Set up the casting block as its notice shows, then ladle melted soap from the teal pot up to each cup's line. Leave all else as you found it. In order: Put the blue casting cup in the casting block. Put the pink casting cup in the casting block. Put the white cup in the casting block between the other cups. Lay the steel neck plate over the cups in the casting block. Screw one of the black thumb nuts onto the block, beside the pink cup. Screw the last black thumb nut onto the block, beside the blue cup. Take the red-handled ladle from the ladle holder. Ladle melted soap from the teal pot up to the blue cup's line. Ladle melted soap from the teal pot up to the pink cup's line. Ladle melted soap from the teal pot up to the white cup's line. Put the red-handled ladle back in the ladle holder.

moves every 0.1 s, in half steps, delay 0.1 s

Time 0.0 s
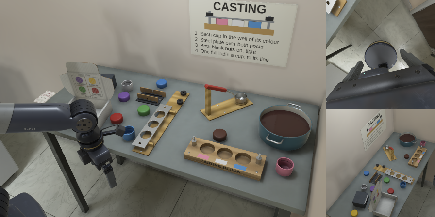C539 R433675388499600500561500421110e360582364

hold
B503498503
B510494510
B520489520
B531483530
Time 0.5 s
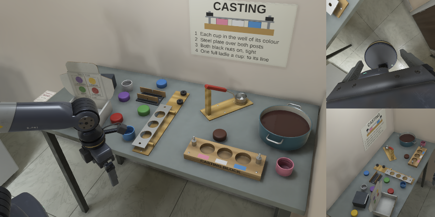C539 R435675391499600500563500422110e361582365

B539479538
B546475545
B552472550
R502500500 B556470554
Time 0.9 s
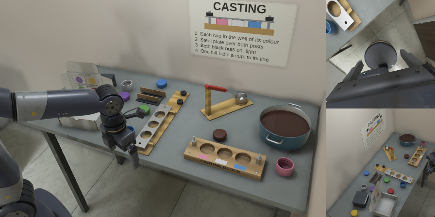C539 R450675406499600500572500431110e378582370

B557470556
B558471557
B556471554
B551473550
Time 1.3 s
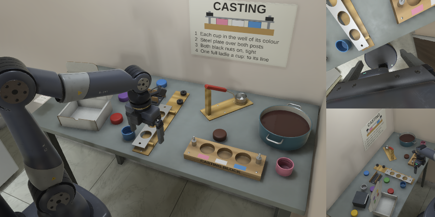C539 R467675430499600499583500444110e402582382

B545476545
B538480538
B529484529
B520489519
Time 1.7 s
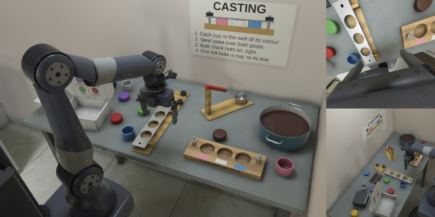C539 R478675451499600499590500456110e422582397

B510494510
hold
hold
hold
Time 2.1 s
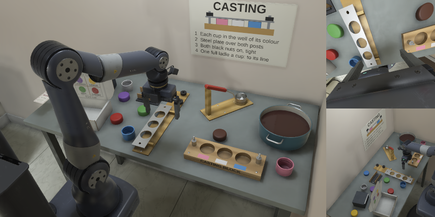C539 R479675453499600499590500457110e424582399

hold
R487492502500494500474
R471486505500486500500
R449494509500468500500
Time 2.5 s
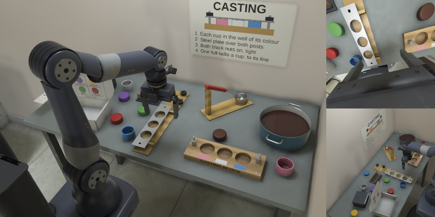C539 R477674454499600499592500460106e424582398

R431510511500448500500
R418520513500430500500
R416524514500420500500
R416524514502416500500
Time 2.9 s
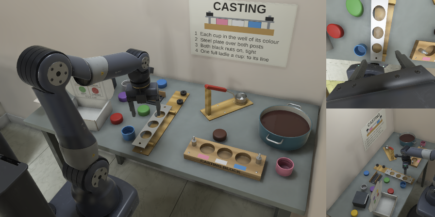C539 R462677456500600499600500502084e419582393

R418524515502420500500
R426524512502436502500
R441524511500456502500
R462522507500474502500
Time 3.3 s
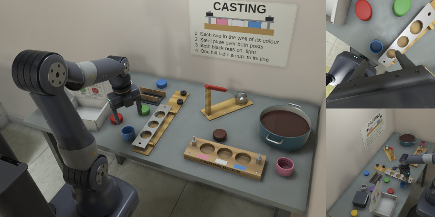C539 R445682459500600500585500553084e418582390

R481518504502488500500
R492512500502496500500
R498506500500498500500
R500502500
